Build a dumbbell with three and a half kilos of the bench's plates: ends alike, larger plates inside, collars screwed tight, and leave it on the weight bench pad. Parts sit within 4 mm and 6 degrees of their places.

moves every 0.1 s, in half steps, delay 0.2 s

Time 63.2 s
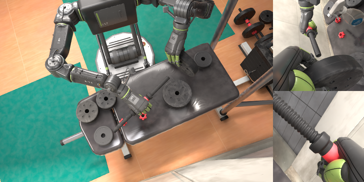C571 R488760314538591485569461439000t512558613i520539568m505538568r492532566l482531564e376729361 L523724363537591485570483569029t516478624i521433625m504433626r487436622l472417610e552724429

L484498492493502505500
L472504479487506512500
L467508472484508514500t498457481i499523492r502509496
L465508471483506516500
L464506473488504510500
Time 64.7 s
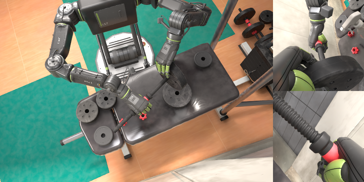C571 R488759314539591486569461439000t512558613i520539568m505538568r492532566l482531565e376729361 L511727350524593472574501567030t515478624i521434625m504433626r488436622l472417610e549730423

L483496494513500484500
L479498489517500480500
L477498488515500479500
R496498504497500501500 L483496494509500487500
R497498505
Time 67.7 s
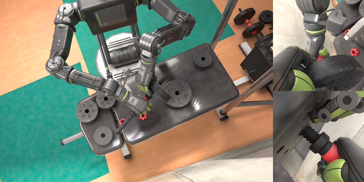C571 R489760315545589495572460443000t513559613i520540568m505538568r491532566l482530564e376733361 L492731333539591486571479567029t516477624i521433625m504433626r488435622l472417610e527720404

Rt499528478i502500491m502501491
R494482508505494491500i501500491
hold
hold
L506514501t499467489i499518494m500511496r500507497
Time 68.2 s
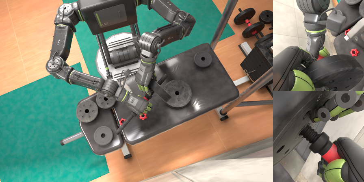C571 R489759315547588496572459444000t512559613i521540568m505538568r491532566l482530564e376734361 L492730333540591486571479567029t516477624i521433625m504433626r488435622l472417610e527720404

L506514501500500500500t499488498i500506499m500504499r500502499
Lt500501500i500499500m500499500r500499500l500499500
Lt499503500i500498500m500497500r501497500
Lt499505500i500496500m500496500r501495500l500495500
Lt499514500i500487500m500487499r500487499l500487497
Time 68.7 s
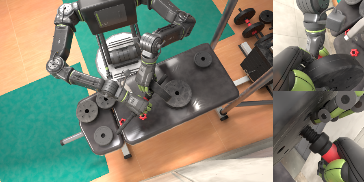C571 R489760315546589496572459444000t512559613i521540568m505538568r491532566l482530564e376734361 L492731333539591486571480567032t516477624i521430626m504431626r488434622l472417610e528721404

Lt500510500i500486499m500486498r500486499l500491497
Lt500505500i500491499m500491499r499490499l500497499
Li500500499m500499500l500502501
Li500503500r499500500l500504501
Lt500499500m500502500
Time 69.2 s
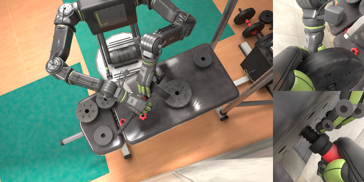C571 R489759316549587497572457446000t512559613i521540568m505538568r491532566l482531564e375735361 L493732333539591486571479567058t515489624i521415625m504416625r488418621l472408608e528721404

R495490506 Ll500506500
hold
hold
L487476509r500499500
L476450512
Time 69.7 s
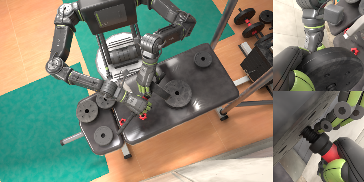C571 R489758316550587497572457446000t511559613i521540568m506538568r491532566l482531564e374735361 L493732333540591486571479567055t515488624i521418625m504418625r487418621l472415609e528721404

L469434516
L468428519
L474422529500500509500
R496492504506502496500 L487420543498498517500
R497490505513504493500 L511432562496492521500
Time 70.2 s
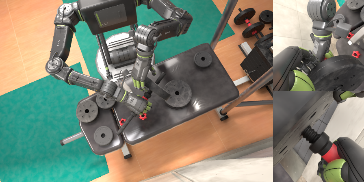C571 R489758316550587497572457446000t511559613i521540568m506538568r491532566l482531564e374735361 L488719336539591486571479567055t515488624i521417625m504418625r487418621l472416609e522713403

R498490508520506488500 L534448578496486521500e563488548
R498490508523508485500 L553474585495478518500e585500566
R498490508526508484500 L563498584495474515500e589522568
R500488509523508485500 L567518576495472513500e584542565
R498488508520506488500 L570530569495470513500e578550567
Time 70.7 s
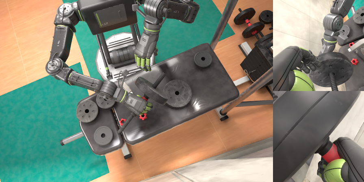C571 R490758316556583503567457439000t512559613i521540568m506538568r491532566l482531564e374737361 L494703352525596486566494575055t515488624i521418625m504418625r487417621l472416609e532707413

R495492506513504493500 L570540565496470512500
L570548560496468507500
L571554554496468507500
L570558551496468507500
L569562546499468506500
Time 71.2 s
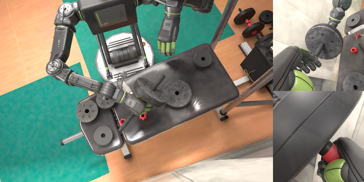C571 R491757317563577510560460431000t512559613i521540568m505538568r491532566l482531564e373739361 L514712370518598487542504591055t515488624i521418625m504418625r487417621l472416609e553718432

L568566543499466506500
L565570540499466506500
L564572537497466505500
L563572534497464505500
L562574532499464506500
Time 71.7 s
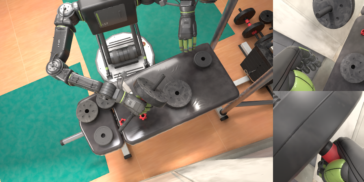C571 R491757317563577510560460431000t512559613i521540568m505538568r491532566l482531564e373739361 L533730383515598491511508599055t515488624i521418625m504418625r487417621l472416609e563731457

L557574529501464507500
R496492504 L554574525501464507500
L551572524500464504500
L548572520500464504500
L545570518501464507500
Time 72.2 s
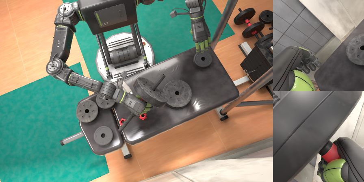C571 R491757317563577510560460431000t511559613i521540568m506538568r491532566l482531564e373739361 L551750391512599495476508597055t515488624i521418625m504418625r487417621l472416609e563736481

L541568516503464508500
L537564515501464507500
L534562513501464507500
L530558511504464506500
L525556508503464508500
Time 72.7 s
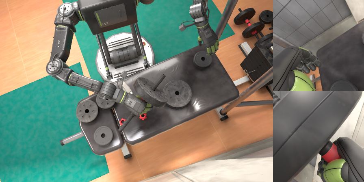C571 R491757317563577510560460431000t511559613i521540568m506538568r491532566l482531564e373739361 L563769395507600499445504583055t515488624i521418625m504418625r487417621l472416609e561735491

L521552506503464508500
L519548507503464508500
L512544506503464508500
L511538505503466508500
L505532503502470510500
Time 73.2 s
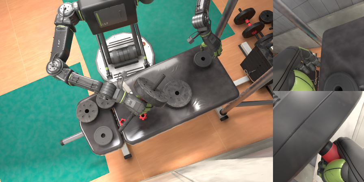C571 R491757317563577510560460431000t512559613i521540568m506538568r491532566l482531564e373739361 L571785397498600503420497559055t515488624i521418625m504418625r487417621l472416609e562737488

L501524503503474508500
L499514502503484504500
hold
L496498503
hold
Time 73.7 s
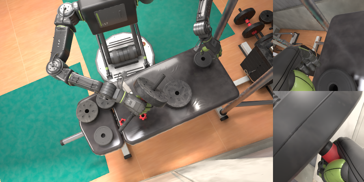C571 R491757317563577510560460431000t512559613i521540568m505538568r491532566l482531564e373739361 L573792398490599504408489537055t515488624i521418625m504418625r487417621l472416609e563740482

hold
hold
hold
L497500501
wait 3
L504516502
L510532503
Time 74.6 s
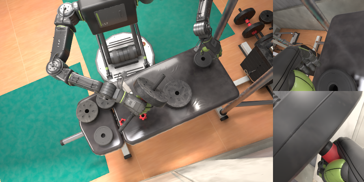C571 R491757317563577510560460431000t512559613i521540568m505538568r491532566l482531564e373739361 L573792398491599504408490537055t515488624i521418625m504418625r487417621l472416609e563740482

L513540502
L512540504497500501500
L510540503
L507540504
L501540503
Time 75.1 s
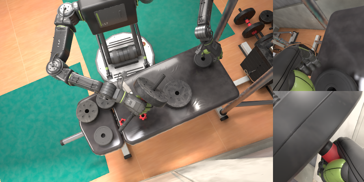C571 R491757317563577510560460431000t511559613i521540568m506538568r491532566l482531564e373739361 L576800397490599504408489537055t515488624i521418625m504418625r487417621l472416609e563740482

L499536502
L497522501
hold
L496500503500500500500
hold
